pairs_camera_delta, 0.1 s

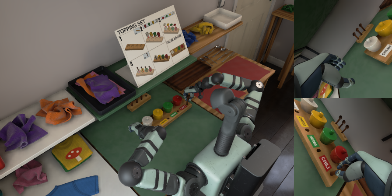R 262 10 1579, -5 74 67, -86 -38 35, 3, tips 13 29 104, 17 43 105, 2 45 105, -11 39 102. L -51 189 1303, -14 56 81, 59 71 -39, 45, tips 13 -11 105, 18 -68 105, 3 -68 105, -10 -69 102. Base. Camera 1165, -1 -73 -69

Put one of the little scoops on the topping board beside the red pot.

R: position x=-1 y=+2 z=+1 rotation rx=+0.0 ry=+0.1 rz=+0.0 grip=-3 thumb thumb_x=-1 thumb_y=+9 thumb_z=-3 index index_x=+0 index_y=-4 index_z=-2 middle middle_x=+2 middle_y=-5 middle_z=-2 ring ring_x=+0 ring_y=+1 ring_z=+0 | L: position x=+0 y=+0 z=+0 grip=-1 thumb thumb_x=+0 thumb_y=+1 thumb_z=+0 index index_x=+0 index_y=+0 index_z=+0 middle middle_x=+0 middle_y=-1 middle_z=+0 ring ring_x=+0 ring_y=+0 ring_z=+0 | base forward=+0 left=+0 turn_left=+0.0
